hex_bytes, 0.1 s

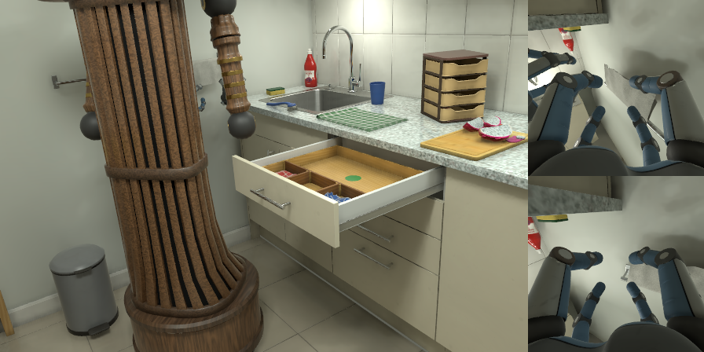R -195 404 2366, -9 -6 99, -69 -72 -11, 71, tips 0 -46 179, 45 0 179, 0 45 179, -45 0 179. L -383 402 2308, 39 -18 90, -63 66 40, 72, tips 0 46 179, 46 0 179, 0 -46 179, -46 0 179. Base. Camera 1413, -3 35 93, 100 8 0

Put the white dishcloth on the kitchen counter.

80E80A81E7D77D7810A368008008008008008008008008008008008007F98117FE8197CB815A17800800800800800800800800800800800800800800800
